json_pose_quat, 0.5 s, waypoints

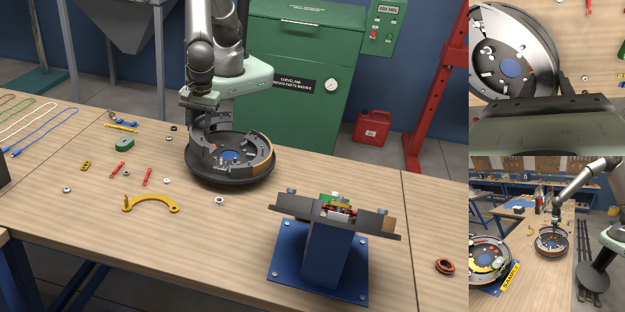R 410 -352 912, 0 -1 -100, -78 -63 0, 43. Base. Camera 1275 -892 1507, -65 51 -56, 58 81 7
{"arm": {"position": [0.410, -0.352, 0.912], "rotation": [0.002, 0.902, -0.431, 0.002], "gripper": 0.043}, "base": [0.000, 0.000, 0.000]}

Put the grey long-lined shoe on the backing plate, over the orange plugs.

{"arm": {"position": [0.409, -0.352, 0.911], "rotation": [0.000, 0.901, -0.434, 0.004], "gripper": 0.033}}
